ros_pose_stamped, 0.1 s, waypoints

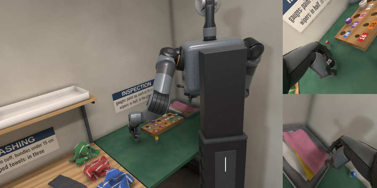R 512 6 113, 10 6 -99, 82 -56 5, 11, tips 17 27 124, 25 66 125, 6 43 74, -13 40 67. L 181 456 39, 0 -1 -100, -95 -31 0, 52, tips 17 -12 124, 27 -81 125, 6 -81 124, -13 -40 67. Base. Camera -1007 341 770, 94 4 -34, -1 -99 -13
right_pose: {position: {x: 0.5115, y: 0.0056, z: 0.1128}, orientation: {x: -0.882, y: -0.467, z: -0.058, w: 0.003}}
right_gripper: {position: 0.0114}
right_thumb: {thumb_x: 0.0165, thumb_y: 0.0269, thumb_z: 0.1237}
right_index: {index_x: 0.0252, index_y: 0.0662, index_z: 0.1253}
right_middle: {middle_x: 0.0056, middle_y: 0.0435, middle_z: 0.0744}
right_ring: {ring_x: -0.0131, ring_y: 0.0401, ring_z: 0.0669}
left_pose: {position: {x: 0.1814, y: 0.4564, z: 0.0390}, orientation: {x: 0.809, y: -0.588, z: 0.003, w: 0.001}}
left_gripper: {position: 0.0520}
left_thumb: {thumb_x: 0.0170, thumb_y: -0.0124, thumb_z: 0.1236}
left_index: {index_x: 0.0266, index_y: -0.0809, index_z: 0.1249}
left_middle: {middle_x: 0.0056, middle_y: -0.0810, middle_z: 0.1243}
left_ring: {ring_x: -0.0131, ring_y: -0.0402, ring_z: 0.0666}
base: {forward: 0.0000, left: 0.0000, turn_left: 0.000}

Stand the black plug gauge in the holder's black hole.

right_pose: {position: {x: 0.5121, y: 0.0048, z: 0.1127}, orientation: {x: -0.883, y: -0.466, z: -0.059, w: 0.002}}
right_gripper: {position: 0.0117}
right_thumb: {thumb_x: 0.0166, thumb_y: 0.0265, thumb_z: 0.1240}
right_index: {index_x: 0.0248, index_y: 0.0663, index_z: 0.1252}
right_middle: {middle_x: 0.0056, middle_y: 0.0435, middle_z: 0.0745}
right_ring: {ring_x: -0.0133, ring_y: 0.0404, ring_z: 0.0661}
left_pose: {position: {x: 0.1814, y: 0.4568, z: 0.0387}, orientation: {x: 0.806, y: -0.592, z: 0.003, w: 0.001}}
left_gripper: {position: 0.0446}
left_thumb: {thumb_x: 0.0170, thumb_y: -0.0184, thumb_z: 0.1236}
left_index: {index_x: 0.0267, index_y: -0.0769, index_z: 0.1249}
left_middle: {middle_x: 0.0056, middle_y: -0.0775, middle_z: 0.1243}
left_ring: {ring_x: -0.0131, ring_y: -0.0401, ring_z: 0.0670}
base: {forward: 0.0001, left: 0.0000, turn_left: 0.000}
